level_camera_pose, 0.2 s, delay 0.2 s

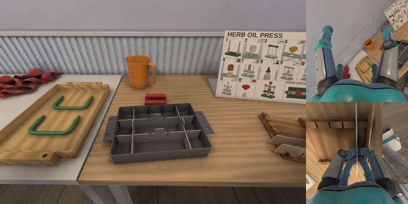R 467 296 212, 7 100 -2, -86 5 -51, 5, tips 0 -9 124, 9 0 124, 0 9 124, -10 0 123. L -244 -226 189, 39 29 87, 92 -16 -36, 126, tips 0 73 123, 73 0 123, 0 -73 123, -73 0 123. Base. Head -20 38. Camera 362, 0 62 79, 100 0 0
R617574303507600498414505449005t500500500i500500500m500500500r500500500 L439443297539529587592484464126t500500500i500500500m500500500r500500500 B500500500 E500500

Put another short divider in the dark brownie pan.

R617574303507600498414505449000t500529476i462500463m500462463r537500464
